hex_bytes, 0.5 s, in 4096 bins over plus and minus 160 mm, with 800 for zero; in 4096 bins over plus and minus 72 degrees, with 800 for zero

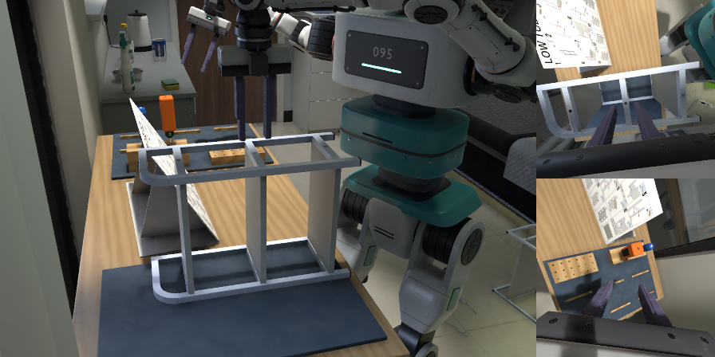R -236 363 1613, -37 92 -15, -92 -34 18, 58. L -26 341 926, -1 100 0, 97 1 24, 40. Base. Camera 675, 0 43 90, 100 0 0

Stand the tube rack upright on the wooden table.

4C56D1810A1670D6B98C48028008057F88017FEB08800800800
